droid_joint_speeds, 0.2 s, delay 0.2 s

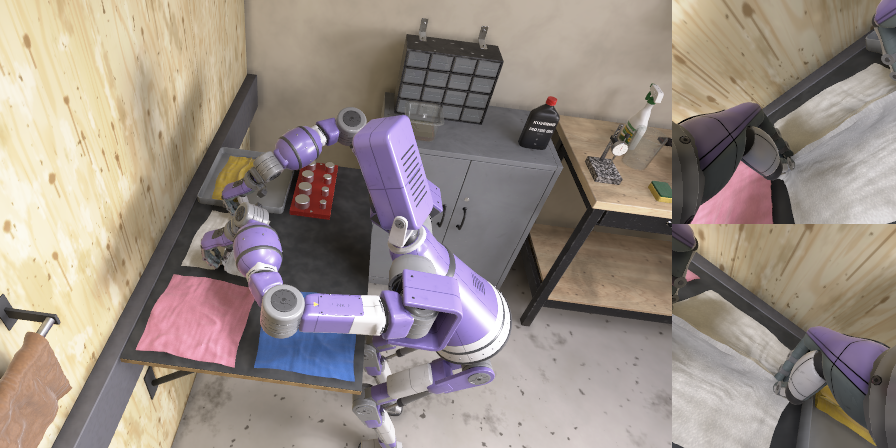R joints -22 133 53 100 79 -52 59, 616 -218 937, 0 0 -100, 100 -1 0, 0, tips 15 33 123, 20 47 124, 5 49 124, -12 47 121. L joints 128 16 -87 87 58 -82 71, 621 -25 937, 1 0 -100, -100 1 -1, 0, tips 15 -32 124, 20 -45 124, 5 -44 124, -12 -47 121. Torso joints 314. Base. Camera 301 876 1980, -1 -73 -69, -99 -8 9

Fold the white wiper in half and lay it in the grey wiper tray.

[0.06, 0.01, 0.03, -0.03, 0.10, -0.06, -0.08, 1.00, 0.000, 0.000, 0.000, 0.000, 0.000, 0.000, 0.000, 0.000, 0.000, 0.000, 0.000, 0.000, 0.05, -0.01, 0.05, -0.03, 0.05, -0.05, -0.05, 1.00, 0.000, 0.000, 0.000, 0.000, 0.000, 0.000, 0.000, 0.000, 0.000, 0.000, 0.000, 0.000, 0.000, 0.000, 0.000, 0.00]
